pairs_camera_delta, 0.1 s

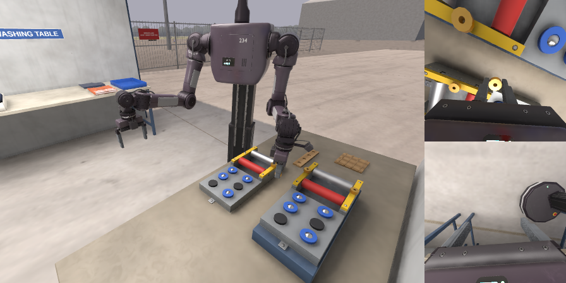R -382 -4 956, 1 88 48, 70 -35 63, 110. L 278 132 820, 0 88 48, -46 43 -78, 27. Base. Camera 619, 0 -88 -48

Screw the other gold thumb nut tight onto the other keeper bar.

R: position x=+0 y=+0 z=+0 | L: position x=+0 y=-7 z=-3 rotation rx=+0.0 ry=-0.9 rz=-0.5 grip=-11 | base forward=+0 left=+0 turn_left=+0.0
